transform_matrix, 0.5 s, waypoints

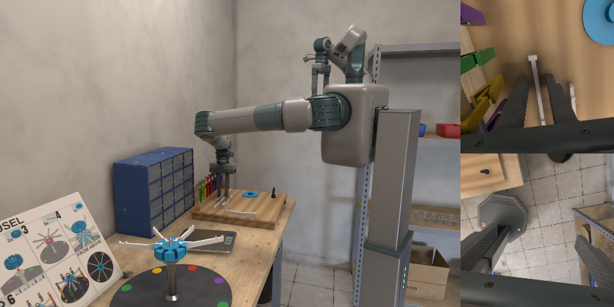R 338 -354 548, 0 0 -100, 0 -100 0, 128. L 645 71 60, 0 0 -100, -95 -31 0, 30. Base. Camera -336 1221 571, 62 -76 -19, -78 -63 0
right matrix: 1.000 -0.001 -0.003 0.338 -0.001 -1.000 0.003 -0.354 -0.003 -0.003 -1.000 0.548; gripper: 0.128
left matrix: 0.314 -0.949 0.000 0.645 -0.949 -0.314 0.002 0.071 -0.002 0.000 -1.000 0.060; gripper: 0.030
base: 0.000 0.000 0.000

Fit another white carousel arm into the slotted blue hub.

right matrix: 1.000 -0.001 -0.002 0.338 -0.001 -1.000 0.002 -0.354 -0.002 -0.002 -1.000 0.548
left matrix: 0.323 -0.946 0.002 0.644 -0.946 -0.323 0.000 0.071 0.000 -0.002 -1.000 0.060; gripper: 0.004
base: 0.000 0.001 0.000
